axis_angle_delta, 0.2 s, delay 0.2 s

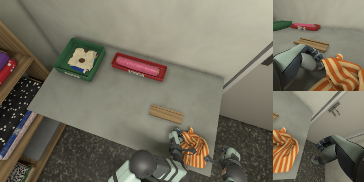R 472 -231 175, -1 0 -100, 90 -43 -1, 32, tips 12 16 104, 18 61 105, 3 61 105, -11 62 102. L 542 -65 25, 54 -46 -70, -65 -76 0, 16, tips 13 -26 104, 18 -54 105, 3 -54 105, -11 -54 102. Base. Camera 311 111 957, 38 15 -91, 34 -94 -1

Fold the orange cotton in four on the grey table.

right position: 0.0 0.0 0.0; gripper: 3.3; thumb: 0.0 0.0 0.0; index: 0.0 0.0 0.0; middle: 0.0 0.0 0.0; ring: 0.0 0.0 0.0
left position: 0.3 -0.2 0.0; rotation: 0.68 -0.73 -0.04 0.4; gripper: 1.0; thumb: 0.0 -0.3 0.1; index: 0.0 0.4 0.0; middle: 0.0 0.4 0.0; ring: 0.0 0.5 0.0
base: 0.0 0.0 0.0
